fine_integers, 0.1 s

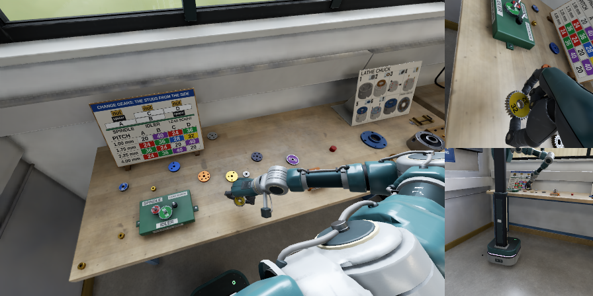R 348 -217 907, -1 0 -100, 65 76 -1, 26, tips 16 19 107, 16 75 107, 6 45 63, -10 43 56, -22 42 51. Base. Head -25 51. Camera 121 -38 1601, 57 -26 -78, -42 -91 0
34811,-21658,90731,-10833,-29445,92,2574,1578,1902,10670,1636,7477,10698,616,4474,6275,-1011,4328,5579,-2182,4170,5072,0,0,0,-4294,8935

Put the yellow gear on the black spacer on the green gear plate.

36824,-17088,91645,-12214,-28982,74,1064,1723,3291,10338,1831,6135,10199,616,4409,6324,-1037,4268,5597,-2120,4137,5140,17,-7,0,-4294,8935
